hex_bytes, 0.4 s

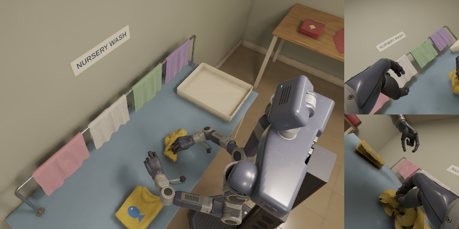R 51 1346 755, -66 74 -13, -64 -65 -41, 0, tips 14 36 125, 23 48 125, 6 49 126, -9 41 58, -21 41 52. L -71 1182 615, -29 69 66, 28 72 -63, 37, tips 15 -21 124, 23 -73 125, 7 -73 125, -10 -40 66, -21 -39 59. Base. Camera 2218, 2 79 61, 100 -3 0

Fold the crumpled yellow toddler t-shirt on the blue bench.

6F89885D1824778A8FFFF8008008008008008008008008007F68137F17FC80D7F285F8EE8048B78248209BC800800800800800800800800800800800800800800800800800800
